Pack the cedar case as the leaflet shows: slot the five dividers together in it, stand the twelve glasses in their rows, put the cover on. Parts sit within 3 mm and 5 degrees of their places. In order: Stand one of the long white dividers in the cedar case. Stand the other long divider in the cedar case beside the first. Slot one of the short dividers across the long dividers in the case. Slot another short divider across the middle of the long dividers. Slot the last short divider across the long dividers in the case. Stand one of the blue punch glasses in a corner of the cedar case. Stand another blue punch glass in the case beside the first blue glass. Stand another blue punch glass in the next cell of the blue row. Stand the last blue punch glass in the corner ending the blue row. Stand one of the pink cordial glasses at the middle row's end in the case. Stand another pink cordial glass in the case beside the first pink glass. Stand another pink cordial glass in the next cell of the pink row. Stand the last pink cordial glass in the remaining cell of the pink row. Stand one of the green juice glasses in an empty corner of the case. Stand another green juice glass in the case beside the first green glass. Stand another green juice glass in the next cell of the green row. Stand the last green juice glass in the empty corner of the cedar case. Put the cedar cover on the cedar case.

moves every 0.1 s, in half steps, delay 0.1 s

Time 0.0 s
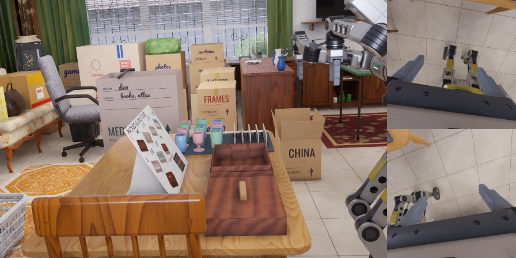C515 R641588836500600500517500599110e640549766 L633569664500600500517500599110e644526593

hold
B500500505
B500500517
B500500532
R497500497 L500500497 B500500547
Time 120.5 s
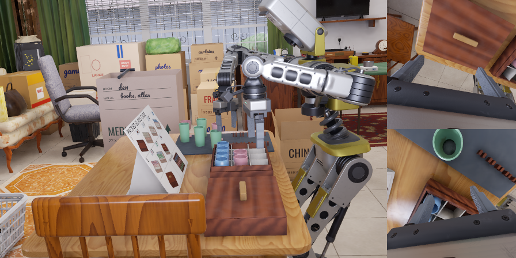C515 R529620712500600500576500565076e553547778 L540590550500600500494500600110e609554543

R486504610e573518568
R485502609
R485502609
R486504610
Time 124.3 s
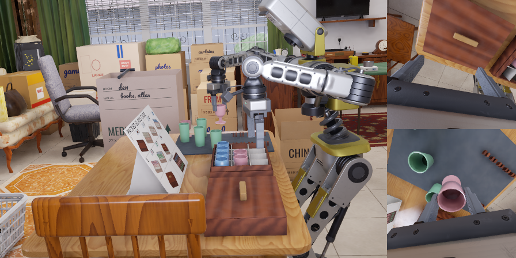C515 R526606739500600501577499564052e573550793 L540590550500600500494500600110e609554543

R518500392e435464455
R517500393e432468446
R517500393e431468436
R518500392e432470429
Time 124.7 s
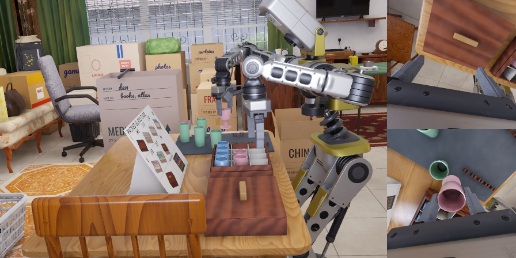C515 R530606716500600501577499564052e558542781 L540590550500600500494500600110e609555543

R520500393e435474421
R518500394e440476414
R517498393e446480408
R517500393e451484403
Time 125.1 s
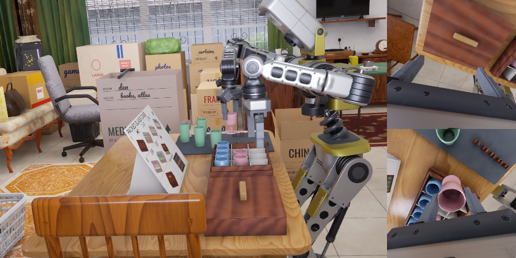C515 R535606692500600501577499564052e545536762 L540590550500600500494500600110e609555543

R517500393e460488400
R517498399e470490402
R516500407e478496410
R512510434e486502436
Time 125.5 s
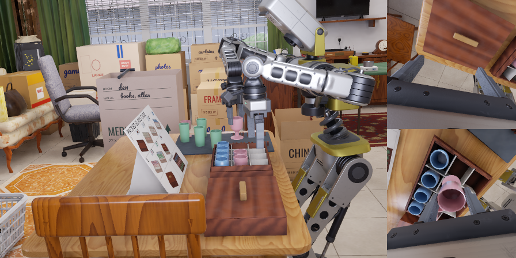C515 R539606670500600501577500564052e538534740 L540590550500600500494500600110e609555543

R505518462
R500512486
hold
hold
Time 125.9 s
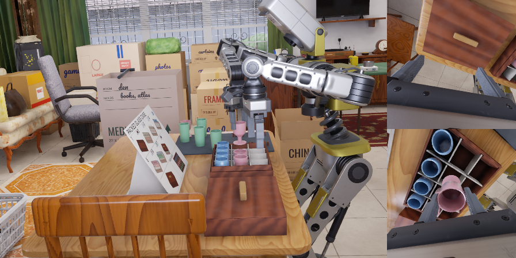C515 R539609665500600500577500564052e537535735 L540590550500600500494500600110e609555543

R500500500
hold
R500510500
R500530500
R500554500500498500500
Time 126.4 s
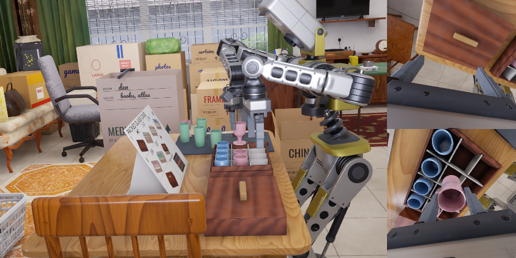C515 R539610665500600500577500564052e536537734 L540590550500600500494500600110e609555543

R500574503
R500578503
R500568500500500500500
R500550500
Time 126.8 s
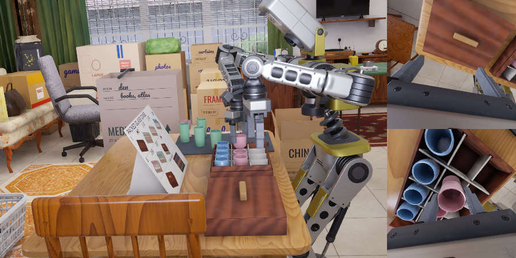C515 R539626665500600500576500565052e533545732 L540590550500600500494500600110e609555543

R500534500
R499520501500500500524
R501510501
R500502500
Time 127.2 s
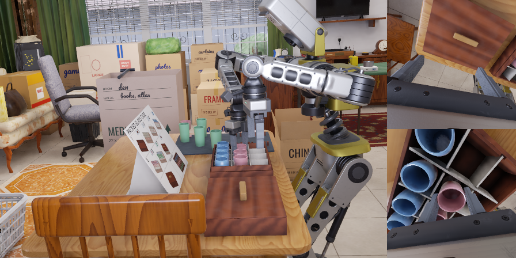C515 R539633665500600500576499565076e533549731 L540590550500600500494500600110e609555543

hold
hold
hold
R500478500e504478499
R499456501e507468507
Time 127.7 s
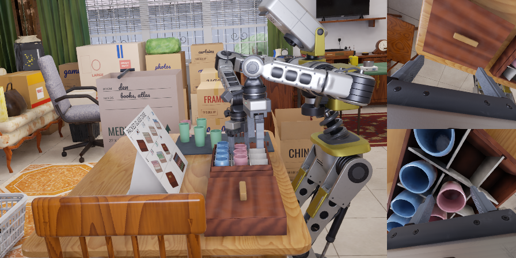C515 R539631665500600500576499565076e533547731 L540590550500600500494500600110e609555543

R494438514
R486432535
R473454562
R461484584
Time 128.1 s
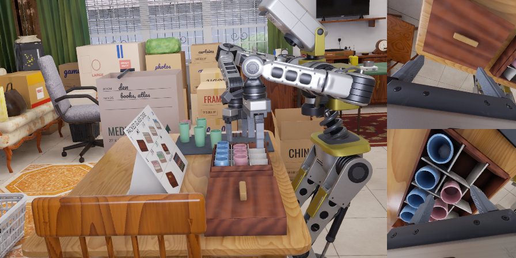C515 R536619673500600500576500565076e536540741 L540590550500600500494500600110e609555543

R457500597
R455502598
R457502597e535504580
R457502597e539504576
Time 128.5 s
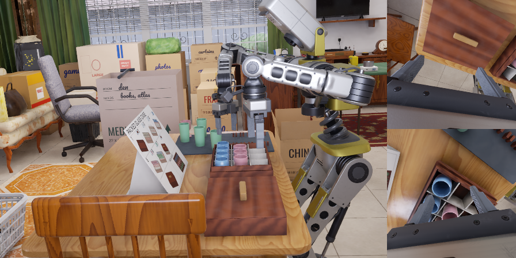C515 R526619694500600500576500565076e542542761 L540590550500600500494500600110e609554543

R457504597e539510567
R455504598
R455502595
R457502597
